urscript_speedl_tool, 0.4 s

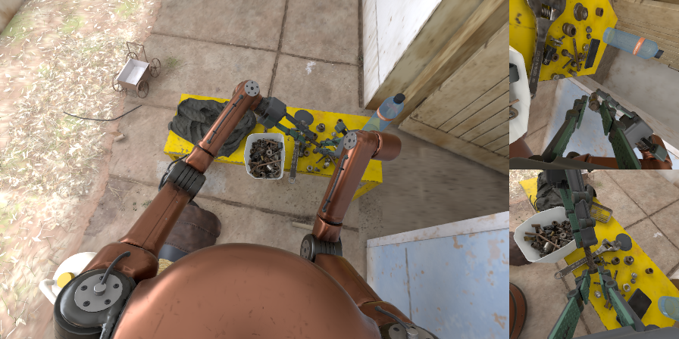R 258 809 404, -31 85 42, 48 -24 84, 20. L 185 789 440, 83 43 -36, 48 -88 6, 31. Camera 1422, 0 93 36, 100 0 0

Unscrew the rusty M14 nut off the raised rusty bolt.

speedl(in_tool([0.000, 0.000, 0.000, 0.00, 0.00, 0.00]), a=5) # right
rq_move(254) # right
speedl(in_tool([-0.001, 0.000, 0.000, 0.00, 0.00, 0.00]), a=5) # left
rq_move(222) # left
